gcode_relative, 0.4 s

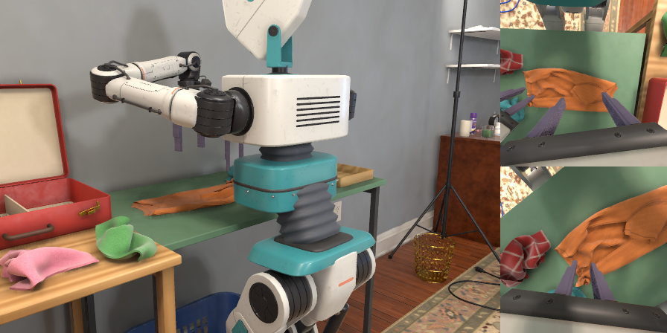R 419 -135 97, 1 0 -100, 67 75 0, 32. L 392 71 203, 0 1 -100, -18 98 1, 90. Base. Camera -755 853 421, 73 -66 -20, -67 -74 0

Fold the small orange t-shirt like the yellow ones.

T1 G91 G1 X-20.6 Y19.0 Z0.5 A-0.1 B0.0 C-14.7 S35.1
T2 G91 G1 X0.1 Y0.4 Z-0.3
